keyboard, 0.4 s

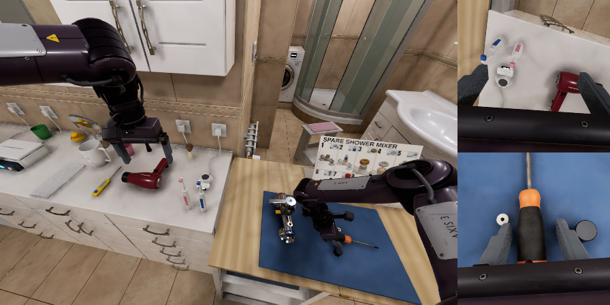R 432 703 284, 62 77 -16, -25 0 -97, 54. L -227 330 344, 0 100 0, -100 0 0, 110. Base. Camera 731, 0 66 75, 100 0 0

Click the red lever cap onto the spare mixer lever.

R> a4 r26 w5 j2
